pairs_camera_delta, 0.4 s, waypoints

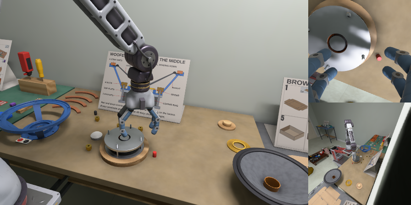R -53 91 674, -6 89 44, 97 -5 24, 87, tips 18 -54 147, 18 49 147, -18 48 147, -18 -49 147. Base. Camera 488, 5 -89 -45

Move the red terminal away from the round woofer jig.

position x=+31 y=+5 z=-5 rotation rx=-2.5 ry=+31.9 rz=+15.9 grip=-30 thumb thumb_x=+0 thumb_y=+13 thumb_z=+0 index index_x=+0 index_y=-19 index_z=+0 middle middle_x=+0 middle_y=-18 middle_z=+0 ring ring_x=+0 ring_y=+19 ring_z=+0 | base forward=+0 left=+0 turn_left=+0.0
